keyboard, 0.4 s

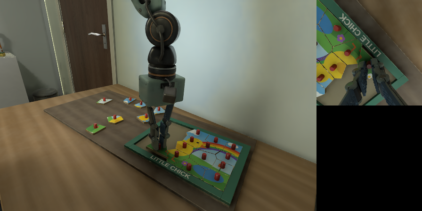R 13 279 386, 0 100 0, -90 1 -43, 11. Base. Camera 1061, 2 41 91, 100 -4 0

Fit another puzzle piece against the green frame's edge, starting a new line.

> a1 f7 w1 x11
